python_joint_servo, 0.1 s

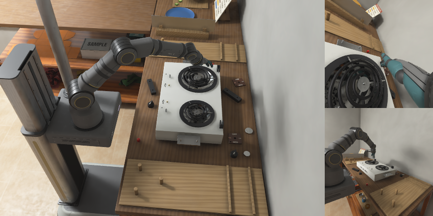R joints -24 43 7 72 12 30 -26, 564 320 131, 0 0 -100, 70 71 0, 8, tips 47 88 62, 19 103 97, 3 114 99. Torso joints 569. Base. Camera 481 -846 1140, -6 67 -74, 100 9 0
arm.servo_j([-0.410, 0.750, 0.126, 1.258, 0.206, 0.530, -0.461])
arm.gripper.move(0.008)
arm.move_thumb(0.047, 0.088, 0.062)
arm.move_index(0.019, 0.103, 0.097)
arm.move_middle(0.003, 0.114, 0.099)
torso.move(0.569)
base.move(0.000, 0.000, 0.000)

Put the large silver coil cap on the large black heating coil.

arm.gripper.move(0.004)
arm.move_thumb(0.046, 0.088, 0.062)
arm.move_index(0.019, 0.099, 0.100)
arm.move_middle(0.003, 0.108, 0.102)
